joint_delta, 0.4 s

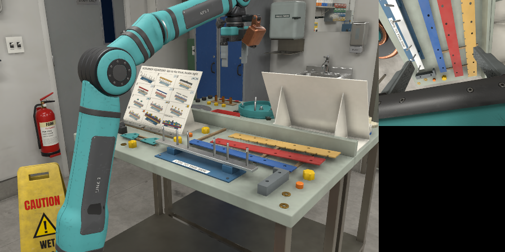R joints 19 10 63 0 106 86, 689 -221 338, 0 0 -100, 97 -26 0, 110. Base. Camera -461 -635 477, 85 44 -30, 46 -89 -3

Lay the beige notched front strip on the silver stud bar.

R533576397489533464460 B500500500
